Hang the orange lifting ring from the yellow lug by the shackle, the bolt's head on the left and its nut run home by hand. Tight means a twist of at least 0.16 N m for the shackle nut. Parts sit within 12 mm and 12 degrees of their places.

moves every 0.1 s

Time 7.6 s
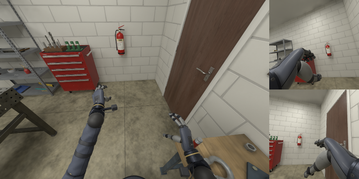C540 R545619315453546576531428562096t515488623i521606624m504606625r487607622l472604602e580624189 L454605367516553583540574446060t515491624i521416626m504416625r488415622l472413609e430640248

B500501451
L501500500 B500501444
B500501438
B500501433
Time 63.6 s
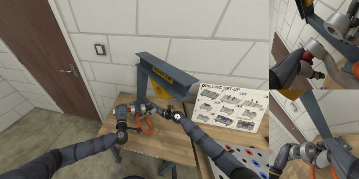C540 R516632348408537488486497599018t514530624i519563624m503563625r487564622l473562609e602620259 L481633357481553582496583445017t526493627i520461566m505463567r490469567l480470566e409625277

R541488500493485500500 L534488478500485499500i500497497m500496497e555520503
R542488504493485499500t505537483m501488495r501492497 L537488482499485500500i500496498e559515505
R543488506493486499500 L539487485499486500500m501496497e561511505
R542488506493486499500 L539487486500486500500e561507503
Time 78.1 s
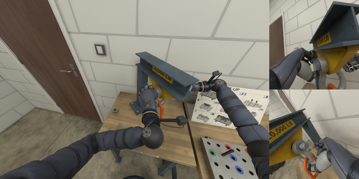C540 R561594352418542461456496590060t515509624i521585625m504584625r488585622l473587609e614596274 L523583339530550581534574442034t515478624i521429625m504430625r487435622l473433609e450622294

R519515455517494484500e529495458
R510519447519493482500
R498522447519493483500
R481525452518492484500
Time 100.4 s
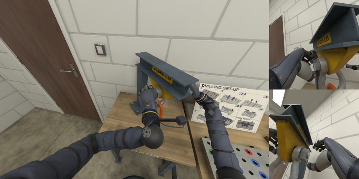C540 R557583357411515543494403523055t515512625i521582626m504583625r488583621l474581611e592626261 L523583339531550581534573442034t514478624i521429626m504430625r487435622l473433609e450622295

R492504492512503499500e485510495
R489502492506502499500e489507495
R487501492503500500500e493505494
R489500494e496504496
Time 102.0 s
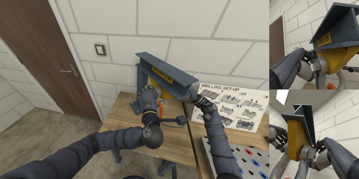C540 R552584353412519543491403523040t515519625i521575626m504575626r488574621l474582611e591628257 L523583339531550581534573442034t515478624i522429625m504430625r487435622l473433609e450622295

Rt500504500i500499500m500501500r500495500
R500500500497499499500t500505500r500495500
R500499500494498497500t500506498i500493498m500497499r500495500
R500498500490496496500t502520494i500483496m500492498r500497500l499500500
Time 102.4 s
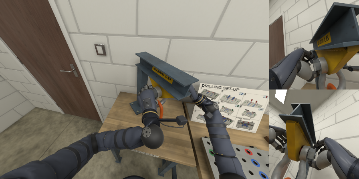C540 R552584353412523540488405529038t515522624i521574626m504575625r488568621l473590609e593627257 L523583339531550581534573441034t515478624i522429625m504430625r487435622l473433609e450622295

R500498501487495495500t504534487i500476493m500488496l500499500
R500498501485495494500t505539485i499475493m500488497l500498501
R500498501483495494500m500488497l500498501
R500498502482495493500i499475493l500498501
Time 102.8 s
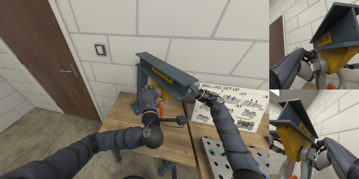C540 R552583353411538526478415548035t514524624i521573626m504575625r488567621l472588610e604620259 L523583339531550581534573441034t515478624i521429626m504430625r487435622l473433609e450622295

R499498502482496493500l500499500e527472507
R499498502482497493500l500501500
R499498502482498492500
R499499502482499491500
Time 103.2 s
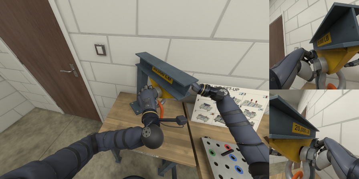C540 R552583354415552511468433567035t514523624i522573626m504575625r488567621l472587610e613608262 L523583339531551581534573441034t516478624i521429626m504431625r487435622l473433609e450622295

R499499501483499490500
R499499501483499490500
R499499502483499491500
R500500501488499494500t508538484 Lt502462486m501510497
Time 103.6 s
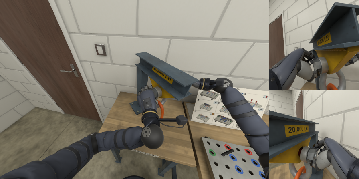C540 R552583354422562497461454580035t511523624i522572625m504575625r488567621l472588610e619598267 L523583339531551580534573440033t518478624i521428626m504431625r487435622l473433609e450622295

hold
Rt511539484i498477493m500487497 Lt500462486i499526491
hold
hold
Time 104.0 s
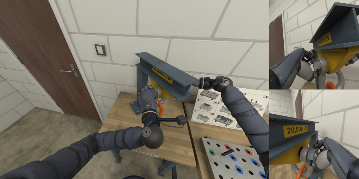C540 R552583354422563497461456580036t512523624i522572625m504575625r488567621l472588610e619596268 L523583339531551580534572440033t518478624i520428626m504431625r487435622l473433609e450622295

hold
Lt499462485
Rt511539483
hold
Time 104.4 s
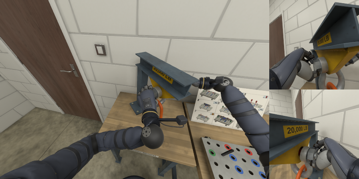C540 R552583354422563496460456580036t512523624i522572625m504575625r488567621l472588610e619596268 L523583339531551580534573440033t517478624i520428626m504431625r487435622l473433609e450622295

Rt507525493i498486497m500492499 Lt499476494i500516496m501506498
Rt501504500i500497500m500498500l500501500 Lt500496500i500503500m500501500
Rt500499500i500501500m500501500r500501500 Lt500501500i500499500m500499500r500499500l500499500
Rt500497500i500502500m500502500r500503500l500503499 Lt501502500i500497500m500497500r500497500l500497500
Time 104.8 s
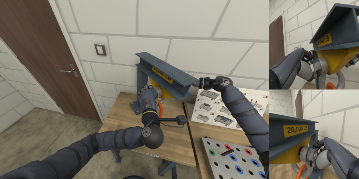C540 R552583354423563496460456581039t512521625i522574626m504577625r488567621l472588609e619596268 L523582339531550581535573441037t517481625i520427626m504431625r487435622l473433609e450622295

Rt500497500i500503500m500504500r500505500l500504499 Lt501502499i500496499m500495500r500495500l500495500
Rt500492500i500505500m500506500r500509500l500506498 Lt501505499i500494499m500493500r500491500l500491500
Rt501485500i499514500m500514500r500517500l500509496 Lt499513500i501487500m500486500r500484500l500483500
Rt502485500i499516500m500514500r500518500l501508496 Lt498515500i501486500m500484500r500480500l500481499
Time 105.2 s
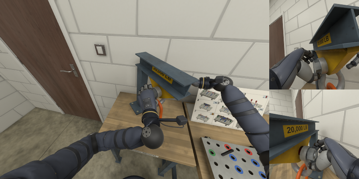C540 R552583354423564495459457581060t513511625i522584626m504587626r488581622l472595607e619596268 L523582339531550581534573441056t517489624i520417626m504420625r487422622l473419610e450622295

Ri499509500m500508500l500508496 Lt498510500i501491500r500486500l500486499
Rt502496500m500500499l499505497 Lt499504500r500492500
Ri500498500m500497500l499503499 Ll500499500
Rl499500500
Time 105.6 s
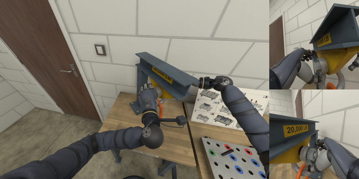C540 R552583354423564495459457581071t515504625i521590626m504590625r488590621l472599605e619596268 L523582339531550581534573441070t515496624i521411625m504411625r487410622l472409608e450622295

Rl500498501
Rl500496502 Ll500499500
R502500501l500495502 L498498497
R510500505l500495502 L495493489
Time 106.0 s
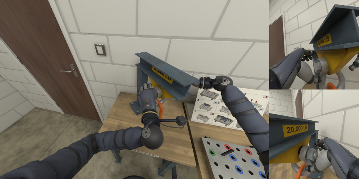C540 R553583355423564495459457581070t515504625i521589626m504589626r488590621l472594607e619596268 L522582338531550581534573441070t515496624i521411625m504411625r487410622l472408608e450622295

R517500507 L491491484
R520503503501500500500l500498501 L486493486501499500500e495500501
R520507495502500501500 L479500492501498500500e485501500
R518512485502500501500 L470507501502497500500
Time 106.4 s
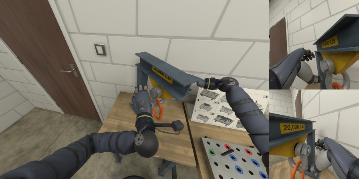C540 R561585354422563496460455580070t515504625i521589626m504589626r488590621l472592608e620596267 L515580334530549582535574443070t515496624i521411625m504411625r487410622l472408608e447623294

R516515476503499502500 L463514508502495500500
R515519468504499502500 L458519512503495500500
R513518469504499502500e511505463 L463518512503496500500
R507510482 L479509507
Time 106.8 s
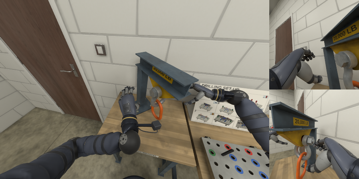C540 R567592343421561499460450577070t515504625i521589626m504589626r488590621l472591608e624599252 L499587339524546586539576448070t515496624i521411625m504411625r487410622l472408608e428624290

R502503495
L501501501500499500500
hold
hold
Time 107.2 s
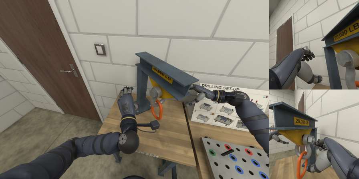C540 R567593342421561499460450577070t515504625i521589626m504589626r488590621l472591608e624599251 L499587339523546586539576449070t515496624i521411625m504411625r487410622l472408608e426624289

hold
hold
hold
R499501500 L501501500
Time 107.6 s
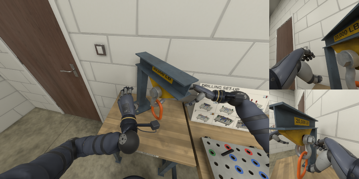C540 R567593342421561499460450577070t515504625i521589626m504589626r488590621l472591608e624599251 L499587339523546586539576449070t515496624i521411625m504411625r487410622l472408608e427624290

R499500499
hold
hold
R518504487
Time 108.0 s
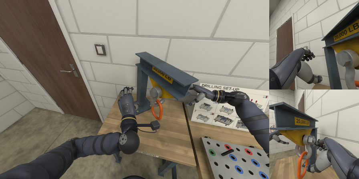C540 R567593342421561499460450577070t515504625i521589626m504589626r488590621l472591608e625599251 L499587339523546586539576449070t515496624i521411625m504411625r487410622l472408608e427625290

R537508475
R545509468
R542507469
R525505481
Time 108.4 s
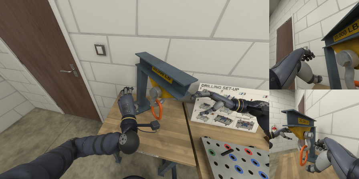C540 R585596330421561499461450577070t515504625i521589626m504589626r488590621l472591608e628596237 L499587339524546586539576449070t515496624i521411625m504411625r487410622l472408608e426625290

R508502494
hold
hold
hold
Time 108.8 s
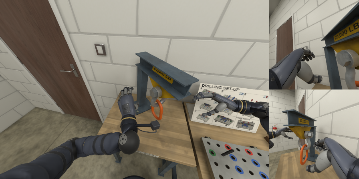C540 R585596329421561499460450577070t515504625i521589626m504589626r488590621l472591608e629596235 L499587339523546586539576449070t515496624i521411625m504411625r487410622l472408608e427625289

hold
R501500500
R501501500
hold
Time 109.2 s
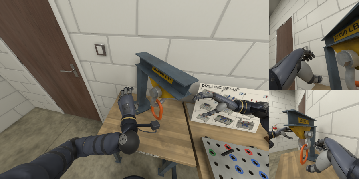C540 R586597329421561499460450577070t515504625i521589626m504589626r488590621l472591608e629596236 L499587339523546586539576449070t515496624i521411625m504411625r487410622l472408608e427625289

R500500500
hold
hold
hold
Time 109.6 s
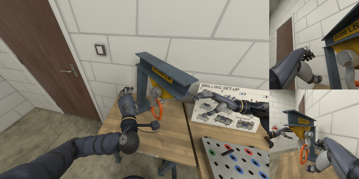C540 R586596329421561499460450577070t515504625i521589626m504589626r488590621l472591608e629596236 L499587339523546586539576449070t515496624i521411625m504411625r487410622l472408608e427625290

hold
hold
hold
hold
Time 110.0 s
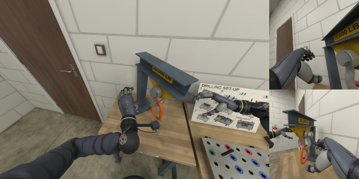C540 R586596329421561499460450577070t515504625i521589626m504589626r488590621l472591608e629596236 L499587339523546586539576449070t515496624i521411625m504411625r487410622l472408608e427625290

done
